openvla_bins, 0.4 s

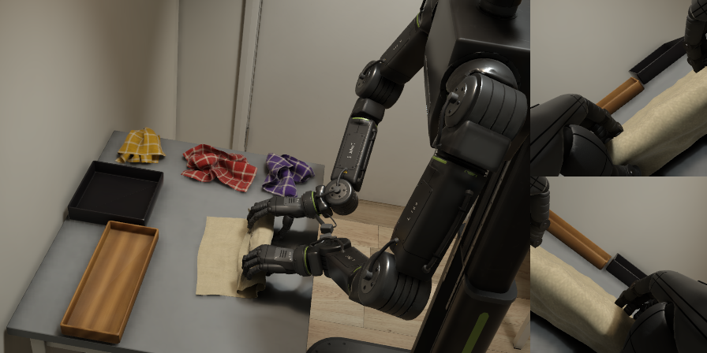R -3 128 1556, -54 69 49, -84 -49 -23, 58, tips 13 4 105, 17 75 105, 3 75 105, -11 75 102, -23 77 91. L -20 206 1457, -51 54 67, 84 49 24, 23, tips 14 -21 105, 18 -57 105, 4 -56 105, -10 -55 103, -23 -53 92. Base. Camera 1111, 11 -77 -63

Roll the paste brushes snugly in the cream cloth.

125 128 130 126 138 116 208 128 125 128 128 132 128 128 131 128 128 131 128 128 130 127 128 128 128 128 128 128 25 128 128 128 128 128 128 128 128 128 128 128 128 128 128 128 128 128 128
